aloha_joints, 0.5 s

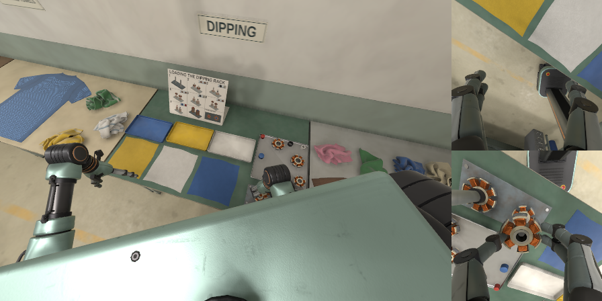R joints -32 -4 125 -4 -93 -93, 245 -226 145, 0 0 -100, -1 100 0, 54, tips 0 -41 145, 12 30 147, -12 30 146. L joints 4 35 102 36 -103 97, 429 402 233, 0 0 -100, 0 -100 0, 126, tips 0 75 145, 12 -74 147, -12 -74 147. Torso joints 930. Base. Camera 115 -14 874, 47 -11 -88, -23 -97 0
[0.062, 0.611, 1.778, 0.627, -1.803, 1.692, 1.00, 0.000, 0.075, 0.145, 0.012, -0.074, 0.147, -0.012, -0.074, 0.147, -0.554, -0.071, 2.183, -0.062, -1.625, -1.619, 0.43, 0.000, -0.041, 0.145, 0.012, 0.030, 0.147, -0.012, 0.030, 0.146, 0.930, 0.000, 0.000, 0.000]

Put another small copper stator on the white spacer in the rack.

[0.062, 0.611, 1.777, 0.628, -1.803, 1.692, 1.00, 0.000, 0.075, 0.145, 0.012, -0.074, 0.147, -0.012, -0.074, 0.147, -0.553, -0.073, 2.144, -0.064, -1.586, -1.618, 0.32, 0.000, -0.021, 0.142, 0.012, 0.015, 0.143, -0.012, 0.015, 0.142, 0.930, 0.000, 0.000, 0.000]
